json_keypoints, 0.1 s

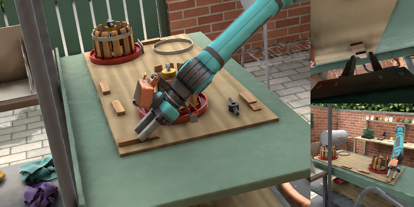R 725 381 38, 75 24 -62, -30 95 0, 40. Base. Camera 521 1639 711, 11 -90 -42, -99 -6 -12
{"arm": {"points": [634.8, 352.2, 111.8, 734.0, 352.1, 38.1, 716.1, 409.0, 38.0]}, "base": [0.0, 0.0, 0.000]}

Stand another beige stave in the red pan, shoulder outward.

{"arm": {"points": [635.1, 352.0, 103.9, 734.3, 351.9, 30.1, 716.3, 408.8, 30.0]}, "base": [-0.1, -0.1, 0.000]}
